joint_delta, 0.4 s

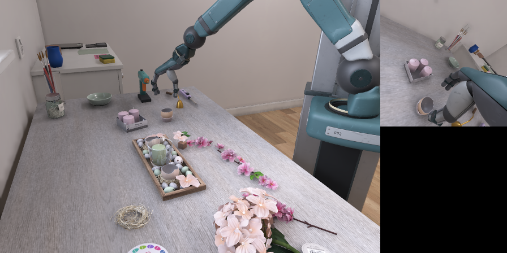R joints 92 32 99 12 0, 51 -616 116, 0 1 -100, -4 -100 -1, 66, tips 15 6 124, 21 87 125, 4 87 125. Torso joints 525. Camera 944 -112 451, -83 -37 -42, -41 91 0

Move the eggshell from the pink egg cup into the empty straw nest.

R500511503483501499t500501500i500500500m500501500
